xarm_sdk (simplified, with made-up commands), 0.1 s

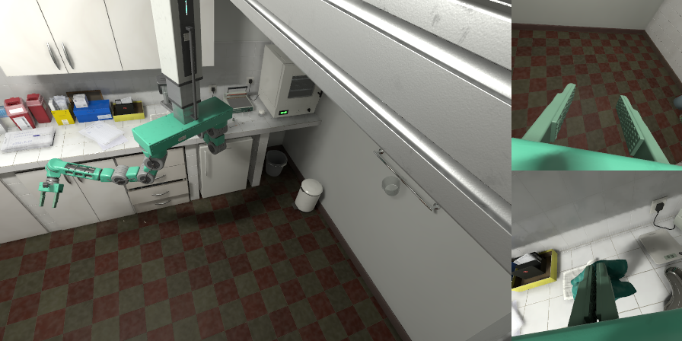R 624 -337 398, 73 -41 -55, -49 -87 0, 3. L 304 814 136, -52 59 -61, 75 66 0, 63. Base. Camera -1093 703 1512, 41 -56 -72, -72 -68 12
right.set_servo_cartesian([624.5, -337.5, 397.6, -179.7, -56.3, -29.5])
right.set_gripper_position(28)
left.set_servo_cartesian([303.6, 814.4, 136.2, 179.9, -52.3, 131.6])
left.set_gripper_position(514)
base.move(0.0, 0.0, 0.0)

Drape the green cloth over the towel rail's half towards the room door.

right.set_servo_cartesian([596.5, -370.6, 433.6, -179.7, -56.3, -31.5])
right.set_gripper_position(0)
left.set_servo_cartesian([298.1, 818.9, 133.3, 179.9, -52.0, 132.8])
base.move(-0.1, 0.2, 0.0)
